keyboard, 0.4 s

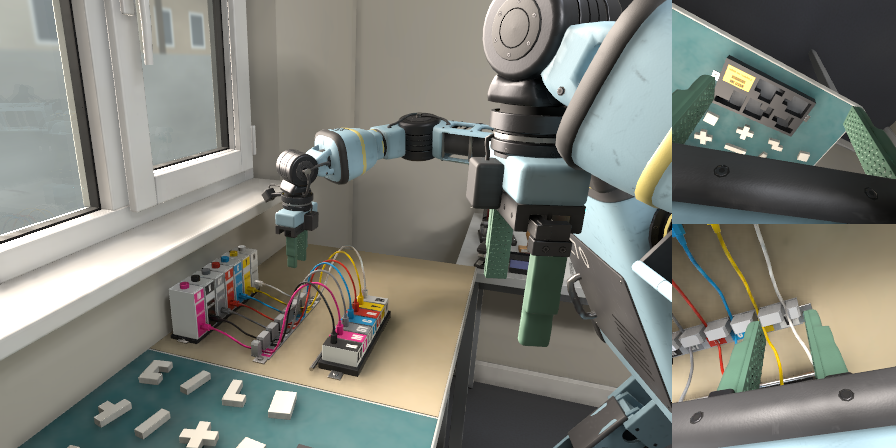R -84 420 1033, -2 100 2, 40 -1 92, 34. L 152 185 382, -1 100 0, -7 0 -100, 110. Base. Camera 526, 0 31 95, 100 -1 0

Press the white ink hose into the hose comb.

R> d16 r78 s13 q2 z25
